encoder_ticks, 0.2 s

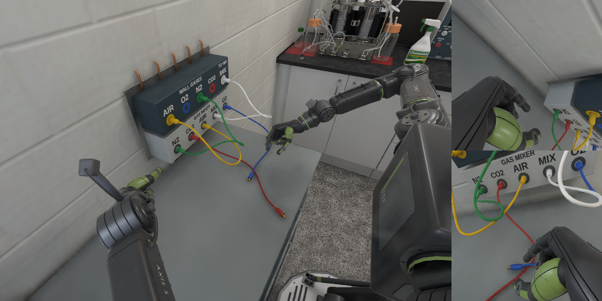R joints 49 93 -70 127 78 -15 70, 413 -252 118, 12 78 -61, 97 -22 -9, 17, tips 15 24 124, 15 70 125, 6 43 74, -10 41 66, -22 39 59. L joints 112 51 -110 89 -61 34 -87, 611 146 284, 15 -95 -27, -75 -29 60, 17, tips 15 -24 124, 15 -69 125, 7 -43 74, -10 -40 66, -21 -39 59. Torso joints 417. Base. Camera 266 400 694, 35 -66 -66, -90 -44 -4
2606,3104,1250,3489,2936,1881,2843,17,15,24,124,15,70,125,6,43,74,-10,41,66,-22,39,59,3318,2633,795,3061,1355,2433,1062,17,15,-24,124,15,-69,125,7,-43,74,-10,-40,66,-21,-39,59,417,0,0,2048

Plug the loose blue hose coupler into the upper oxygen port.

2601,2990,1250,3403,2971,1850,2687,17,15,25,124,15,70,125,6,43,74,-10,41,66,-21,40,58,3318,2633,795,3061,1356,2433,1062,17,15,-24,124,15,-69,125,7,-43,74,-10,-41,65,-21,-39,59,417,0,0,2048
